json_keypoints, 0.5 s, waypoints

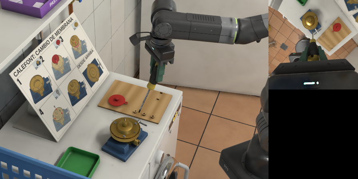R 404 -238 263, 7 3 -100, 1 -100 -3, 33. Camera 923 725 1152, -31 -68 -66, -91 40 1
{"arm": {"points": [395.9, -240.7, 382.9, 403.9, -211.3, 263.9, 404.5, -264.0, 262.6]}}

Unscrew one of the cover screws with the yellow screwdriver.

{"arm": {"points": [504.6, -209.7, 371.5, 477.1, -197.1, 254.9, 476.0, -217.3, 254.8]}}
